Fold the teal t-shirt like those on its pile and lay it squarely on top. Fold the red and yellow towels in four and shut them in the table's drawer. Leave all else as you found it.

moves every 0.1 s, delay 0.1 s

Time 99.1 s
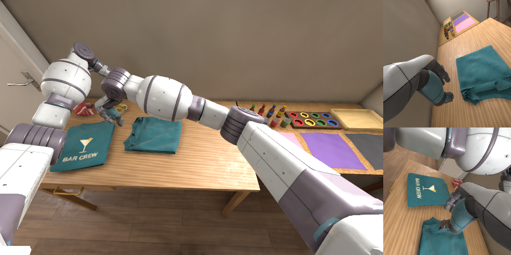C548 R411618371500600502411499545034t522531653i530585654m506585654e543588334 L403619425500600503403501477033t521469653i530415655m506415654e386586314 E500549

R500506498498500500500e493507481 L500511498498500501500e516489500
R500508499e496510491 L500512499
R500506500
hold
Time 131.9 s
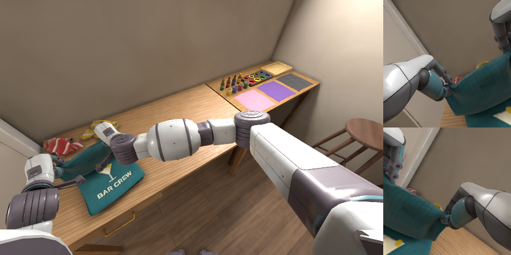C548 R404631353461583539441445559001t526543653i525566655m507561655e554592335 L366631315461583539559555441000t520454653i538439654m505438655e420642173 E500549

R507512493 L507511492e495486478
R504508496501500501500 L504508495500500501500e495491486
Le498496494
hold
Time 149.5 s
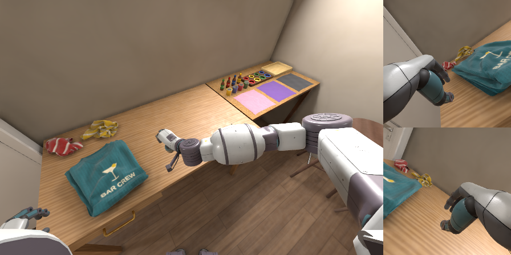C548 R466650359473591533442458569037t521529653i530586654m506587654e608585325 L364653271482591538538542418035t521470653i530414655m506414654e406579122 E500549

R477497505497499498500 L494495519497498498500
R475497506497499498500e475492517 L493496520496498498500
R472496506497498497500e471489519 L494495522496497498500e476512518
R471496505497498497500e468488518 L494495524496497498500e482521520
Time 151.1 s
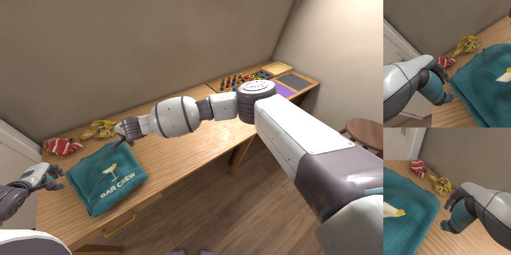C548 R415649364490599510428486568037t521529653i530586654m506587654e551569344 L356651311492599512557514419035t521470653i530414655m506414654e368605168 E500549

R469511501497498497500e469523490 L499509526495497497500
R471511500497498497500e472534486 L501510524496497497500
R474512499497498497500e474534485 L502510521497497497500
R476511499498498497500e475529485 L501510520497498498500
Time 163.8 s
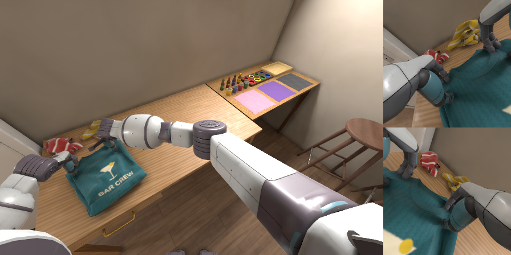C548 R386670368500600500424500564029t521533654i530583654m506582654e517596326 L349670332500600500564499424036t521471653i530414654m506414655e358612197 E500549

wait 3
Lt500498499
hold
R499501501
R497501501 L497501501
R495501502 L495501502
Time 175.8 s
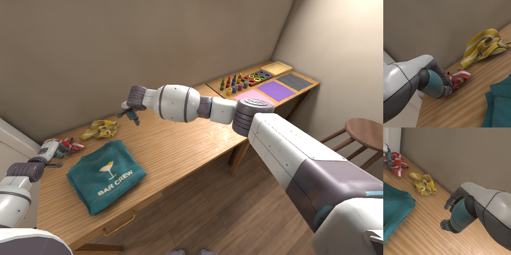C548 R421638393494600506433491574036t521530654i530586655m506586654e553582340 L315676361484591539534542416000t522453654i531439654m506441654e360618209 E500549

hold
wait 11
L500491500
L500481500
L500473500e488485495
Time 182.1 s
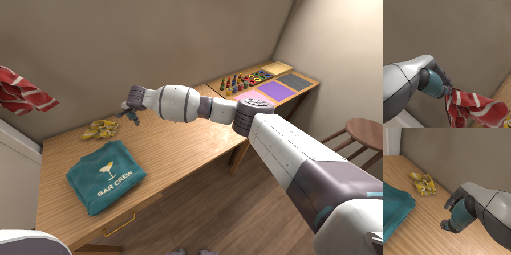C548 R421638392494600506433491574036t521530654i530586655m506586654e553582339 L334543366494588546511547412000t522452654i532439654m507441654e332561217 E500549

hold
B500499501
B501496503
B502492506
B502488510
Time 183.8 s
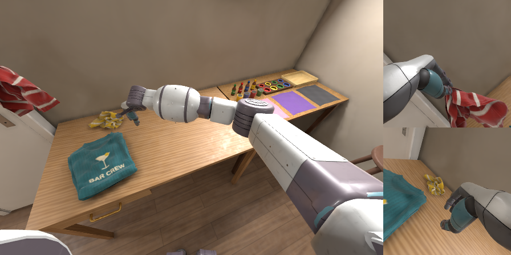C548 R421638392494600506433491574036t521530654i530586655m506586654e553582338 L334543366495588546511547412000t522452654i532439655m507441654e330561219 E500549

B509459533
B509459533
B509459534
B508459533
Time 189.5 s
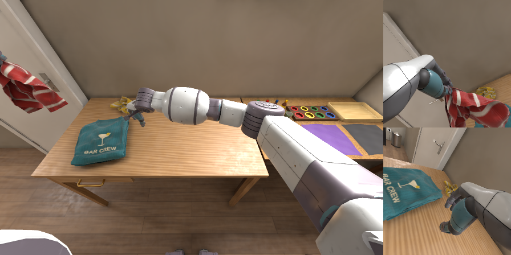C548 R428638391492599509433488573049t521524654i530593655m506593655e562584338 L342544369496588546508547412000t522452654i532439655m507441654e331559219 E500549

R526500496502500503500m500507500e531502495 L531503512500505500500
R529500496502500503500 L533504513500505500500
R531499497503499503500 L536503514500505500500
R532500496503499503500 L538506514500506500500
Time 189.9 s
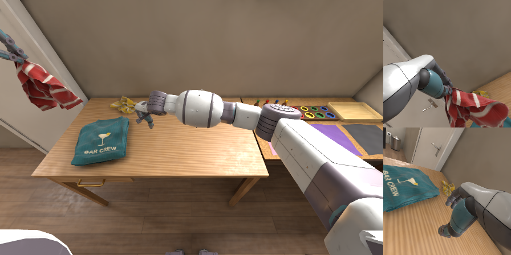C548 R440637390488598513433482572070t521513654i530602655m506603655e575586336 L357545375500588547500547412000t522452654i532439655m507441654e330553223 E500549

R534500496503500503500 L540505515500506499500
R534500495503500503500e538502488 L540505515500506499500
R535499495503499503500e539500486 L542506514500506500500
R537499495503499503500e539501484 L544506514501507500500
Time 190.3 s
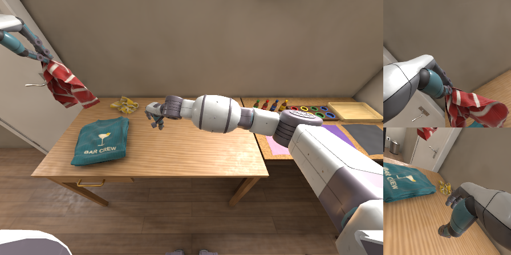C548 R454637388483597518433475570070t521513654i530603655m506603655e590588331 L373548381504589546493546412000t522452654i532439655m507441654e329545229 E500549

R538500494503499503500e540502481 L545506514501507500500
R539500494503499503500 L546507513500507500500
R539498494503499504500 L547507512500507500500
R540499494503499504500 L548507511500508499500e505474524
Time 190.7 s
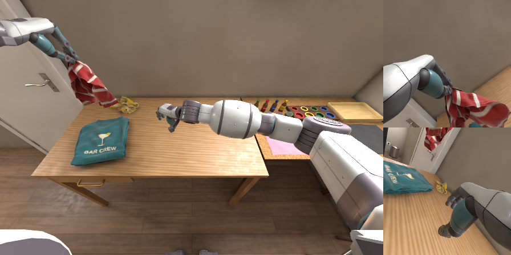C548 R467636386479595522433470568070t521513654i530603655m506603655e606589324 L390550386507588546486547413000t522452654i532439655m507441654e330534238 E500549

R540501492503499504500 L548509510500508499500e506476526
R539499493504499503500 L548509509500507500500e507477527
R539499493504500503500 L548508509500507500500
R539499493504500504500 L549508509500507500500
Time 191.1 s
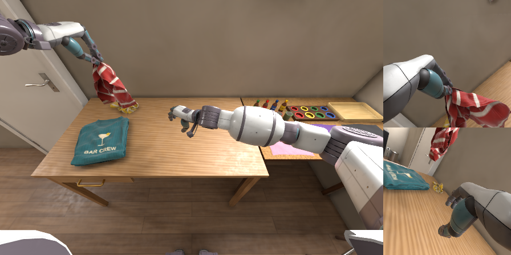C548 R485636383473592527434462565070t521513654i530603655m506603655e623589313 L412554391513588545476547415000t522452654i532439655m507440654e332523249 E500549

R539500492504499505500 L548510509500506500500
R539500493504498505500e534493468 L547510508500506500500
R539499493505498506500e533492467 L546509508500507499500e514487532
R538500493505498506500e530495465 L545510507500507499500
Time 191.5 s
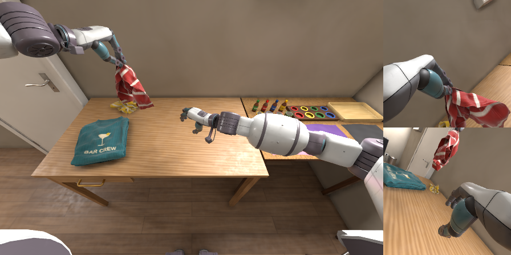C548 R501635380467589532436454562070t521513654i530603655m506603655e637588300 L432558395517589543468546417000t522452654i532439655m507440654e337513262 E500549

R536501491505498506500 L543511507500506500500
R534499493505498506500 L542509507501506500500
R534500493504498505500 L541509507501506500500
R533501493504498505500 L540510507500505500500
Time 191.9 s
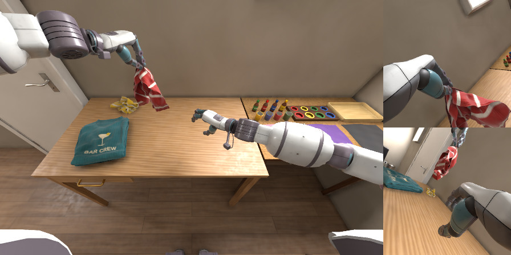C548 R514634377460583537439445557070t521513654i530603655m506603655e649587285 L448561398520588542462547420000t522452654i532439655m507440654e344509276 E500549

R531500493504499505500 L537509507500505500500
R529500493504499505500 L535510506500505500500e519492527
R527500494504499505500 L533509505500505499500e519492525
R526499494504498505500 L531508505501504499500e518495524
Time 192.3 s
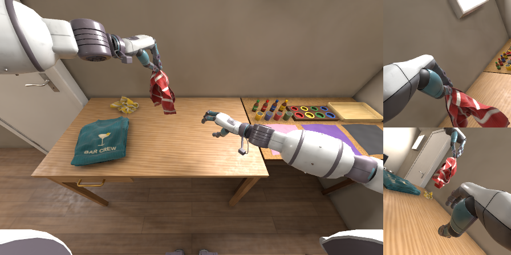C548 R528634374453578542442437551070t521513654i530603655m506603655e656587272 L466566401523589540456546423000t522452654i532439654m507440654e351507288 E500549

R524501494503499504500 L529509505500504500500e517496522
R522500495503499503500 L527508505500504500500e517494520
R520499496503499503500 L524504504501504500500e516494517
R517502495502499503500 L520508503500503500500e513500516
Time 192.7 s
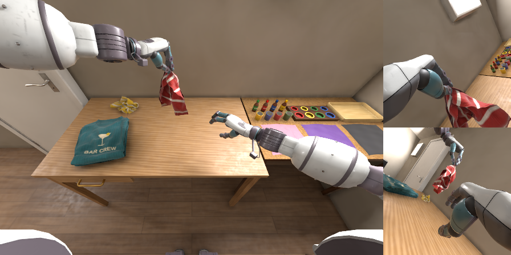C548 R537633372448573544444432547070t521513654i530603655m506603655e659587262 L478569403526588539451547426000t522452654i532439654m507440654e359504297 E500549

R510500497502500502500 L513503502
hold
R499500500500500500500
R499500500
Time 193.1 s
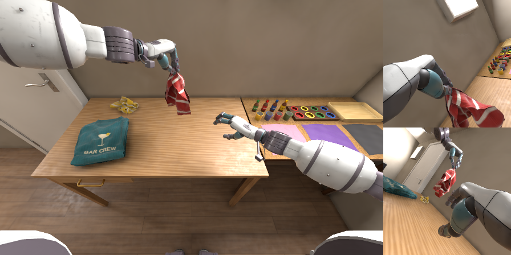C548 R540633371446571545446429545070t521513654i530603655m506603655e660588257 L482570403527588539450547427000t522452654i532439654m507440654e362503301 E500549

hold
hold
hold
hold
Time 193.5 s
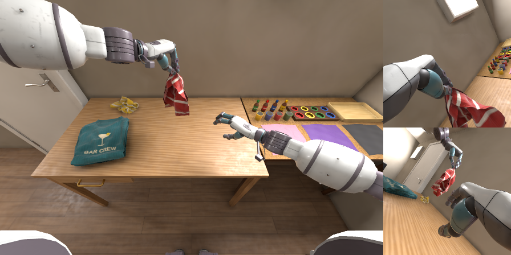C548 R540633371446571545446429545070t521513654i530603655m506603655e660588257 L482570403527588539450547427000t522452654i532439654m507440654e362503301 E500549

R501500500 L501500500
hold
L500500500
hold
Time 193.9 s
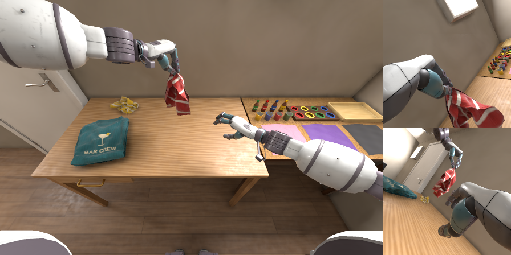C548 R541633371446571545446429545070t521513654i530603655m506603655e661588257 L482570403527588539450547427000t522452654i532439654m507440654e362504302 E500549

hold
hold
hold
hold
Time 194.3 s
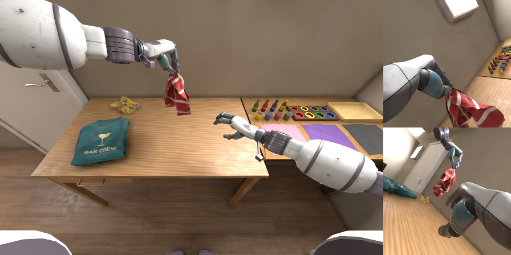C548 R541633371446571545446429545070t521513654i530603655m506603655e661588257 L482570403527588539450547427000t522452654i532439654m507440654e362503302 E500549

hold
hold
hold
hold
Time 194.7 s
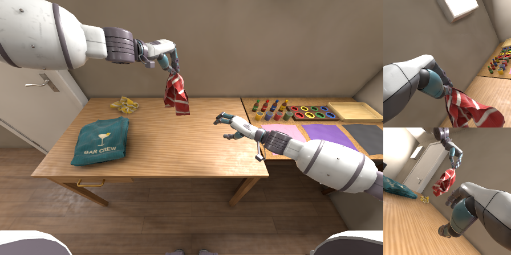C548 R541633371446571545446429545070t521513654i530603655m506603655e661588257 L482570403527588539450547427000t522452654i532439654m507440654e362503302 E500549

hold
hold
hold
hold
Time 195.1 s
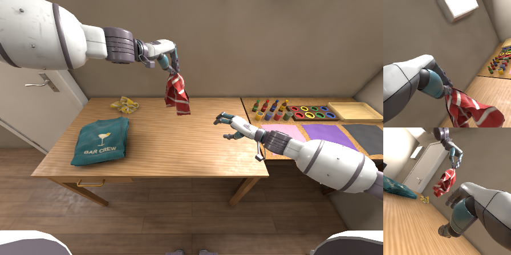C548 R541633371446571545446429545070t521513654i530603655m506603655e661588257 L482570403527588539450547427000t522452654i532439654m507440654e362503302 E500549

hold
hold
hold
hold
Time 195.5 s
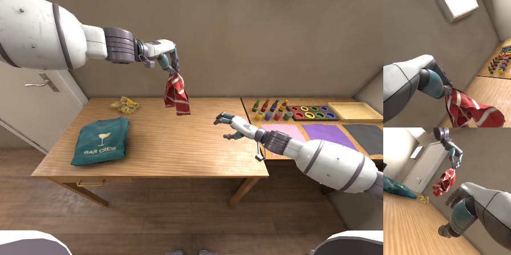C548 R541633371446571545446429545070t521513654i530603655m506603655e661588257 L482570403527588539450547427000t522452654i532439654m507440654e362503302 E500549

hold
hold
hold
hold
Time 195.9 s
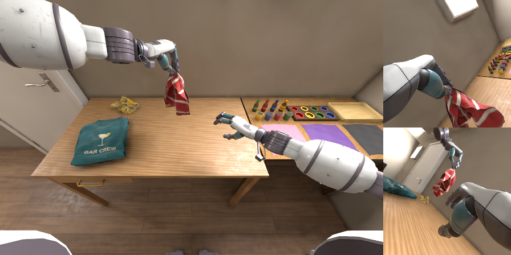C548 R541633371446571545446429545070t521513654i530603655m506603655e661588257 L482570403527588539450547427000t522452654i532439654m507440654e362503302 E500549

hold
hold
hold
hold
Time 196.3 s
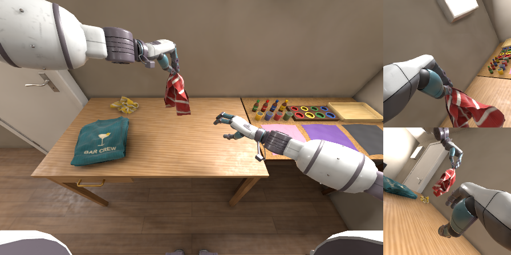C548 R541633371446571545446429545070t521513654i530603655m506603655e661588257 L482570403527588539450547427000t522452654i532439654m507440654e362503302 E500549

R499498503497500502500t500504500i500499500m500498500
R498496505494501503500t500507500i500495500m500495500
R498494506491501504500m500495500
R498494506490501504500i500495500m500495500
R497493508489501505500t500503500i500495500m500495500 L500500500
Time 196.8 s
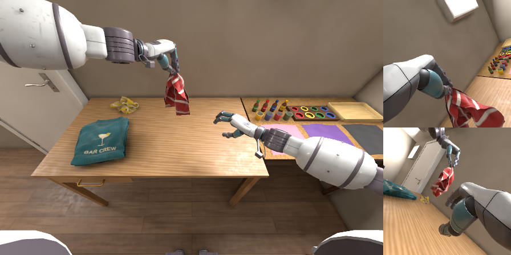C548 R540632372444572540449431551061t521518654i530599655m506599655e661585260 L482570403527588539450547427000t522452654i532439654m507440654e362503302 E500549

R496494508488501506500t500503500i500495500m500495500
R495493508487501506500t500502500i500498500m500499500
R494492508486501506500t501510498i500493499m500497499
R493492509485501507500t500500499i500499500m500499500
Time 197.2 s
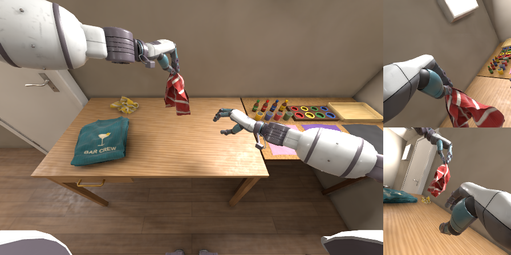C548 R538629375438573529455437563052t521521654i530594655m506594655e661577268 L482570403527588539450547427000t522452654i532439654m507440654e362503302 E500549

R492492509485502507500t500499500
R491493509484502507500i500503500
R490492509484502508500t500499501
R490492509483501508500
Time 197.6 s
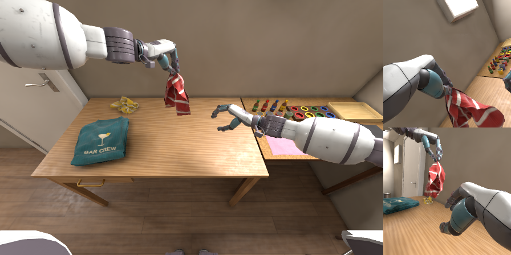C548 R535626378431571515463448577050t521522653i530593655m506593654e660568277 L482570403527588539450547427000t522452654i532439654m507440654e362503302 E500549

R489493508483501508500
R489493509483502507500
R488495507483502507500
R488494508484502508500
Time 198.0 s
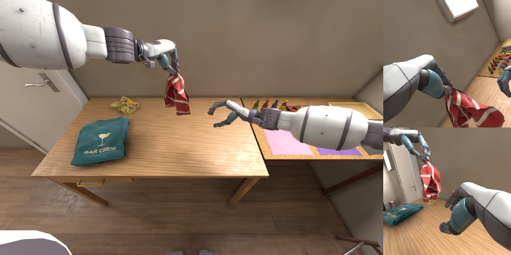C548 R531623381424565502469461587050t521523654i530593654m506593655e657558288 L482570403527588539450547427000t522452654i532439654m507440654e362503302 E500549

R489495507485503508500
R487496505487504510500
R486496504489506512500
R485498503491507512500
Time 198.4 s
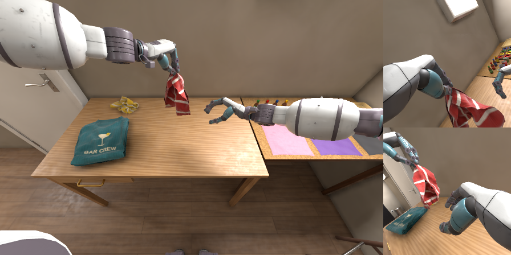C548 R526620383417555491476479595050t521523654i530593654m506593655e653553295 L482570403527588539450547427000t522452654i532439654m507440654e362503302 E500549

R485498502492508512500
R485498502493507512500
R486499501493507511500
R487498502494506510500
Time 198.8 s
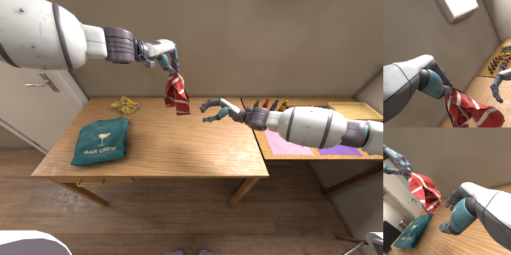C548 R518618384407537493488490599050t521523654i530593654m506593655e652567292 L482570403527588539450547427000t522452654i532439654m507440654e362503302 E500549

R487499501494506509500
R487499501495505508500
R490499500495505507500
R494499500
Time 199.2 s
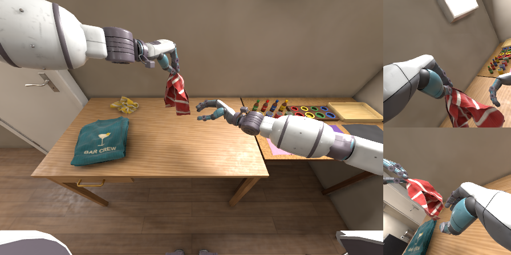C548 R513617385403525497497498600050t521523654i530593654m506593655e649583288 L482570403527588539450547427000t522452654i532439654m507440654e362503302 E500549

hold
hold
hold
hold
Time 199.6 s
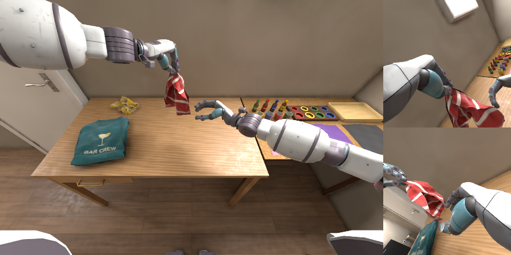C548 R511617385402521499499500600050t522523654i530593654m506593655e647589285 L482570403527588539450547427000t522452654i532439654m507440654e362503302 E500549

hold
hold
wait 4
R496500501
R492500501
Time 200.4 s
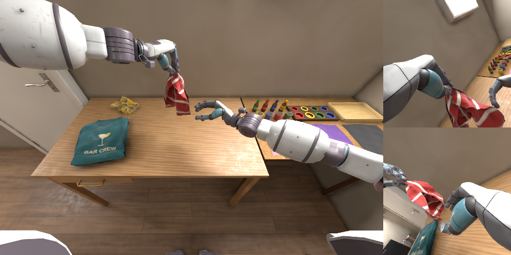C548 R511617385402521500500500600050t522523654i530593654m506593655e647589285 L482570403527588539450547427000t522452654i532439654m507440654e362503302 E500549

R487500501
R485500501
R483501500
R483500501
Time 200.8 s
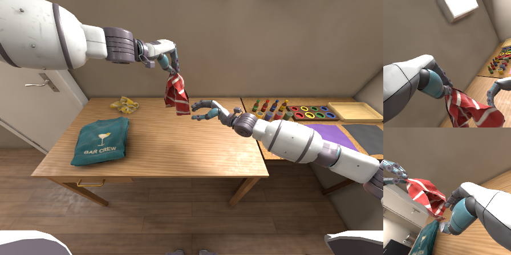C548 R506617386402521499499500600050t522523654i530593654m506593655e644594286 L482570403527588539450547427000t522452654i532439654m507440654e362503302 E500549

R482500501
R484500501
R486500500500500501500
R489500500
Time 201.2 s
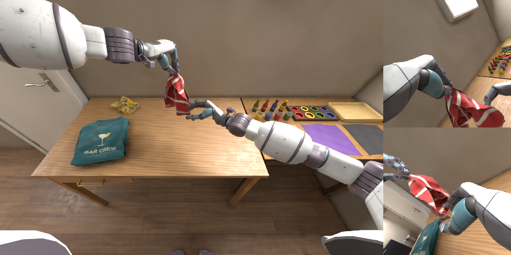C548 R499617386402521499499500600050t522523654i530593654m506593655e639600287 L482570403527588539450547427000t522452654i532439654m507440654e362503302 E500549

hold
R498500501
hold
hold
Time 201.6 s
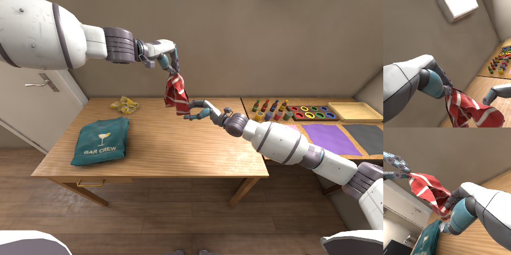C548 R497617386402521499499500600050t522523654i530593654m506593655e637603288 L482570403527588539450547427000t522452654i532439654m507440654e362503302 E500549

hold
Rt500503500i500499500m500498500
Rt500506500i500495500m500495500
Rt500506500m500495500
Rt500505500i500495500m500495500
Rt500505500i500496500m500495500
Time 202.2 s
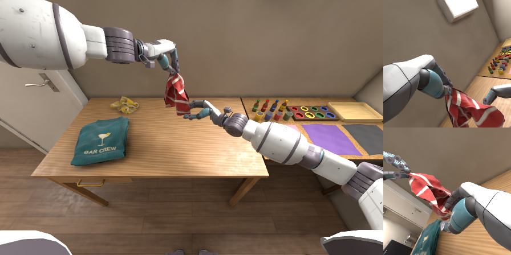C548 R497617386402521499499500600044t522526654i530591654m506590655e637603288 L482570403527588539450547427000t522452654i532439654m507440654e362503302 E500549

Rt500505500i500496500m500495500
Rt500505500i500496500m500495500
Rt500505499i500496500m500495500
Rt500505499i500496500m500495500
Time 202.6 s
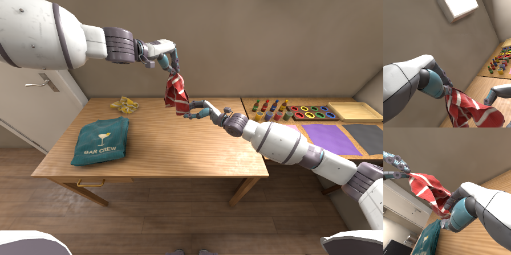C548 R497617386402521499499500600031t522533654i530585654m506583655e637603288 L482570403527588539450547427000t522452654i532439654m507440654e362503302 E500549

Rt499505500i500496500m500495500
Ri500495500m500495500
Rt500503500i500495500m500495500
Rt500505500i500495500m500495500
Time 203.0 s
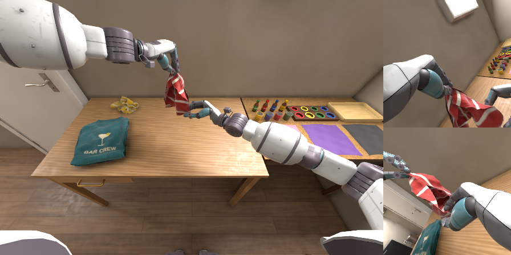C548 R497617386402521499499500600020t521538653i530580655m506577655e637603288 L482570403527588539450547427000t522452654i532439654m507440654e362503302 E500549

Rt500505500i500495500m500495500
Rt500504500i500495500m500495500
Rt500505500i500495500m500495500
Rt500505500i500495500m500495500
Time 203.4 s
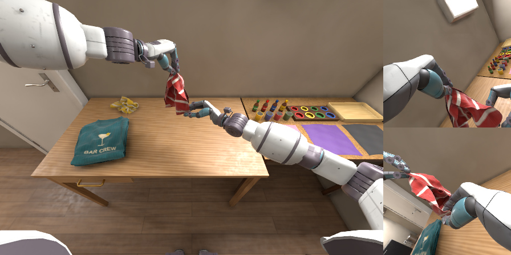C548 R497617386402521499499500600008t521543653i530573655m506571655e637603288 L482570403527588539450547427000t522452654i532439654m507440654e362503302 E500549

Rt500505500i500495500m500495500
Rt500505500i500495500m500495500
Rt500505500i500494500m500494500
Rt500506500i500494500
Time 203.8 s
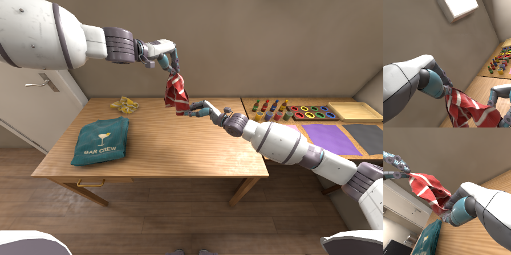C548 R497617386402521499499500600000t522548654i530568655m506565655e637603288 L482570403527588539450547427000t522452654i532439654m507440654e362503302 E500549

Rt500505499m500499499
Rt501516495i500489496m500494497
Rt503528489i499482492m501490495
Rt504537484i498477490m501488494
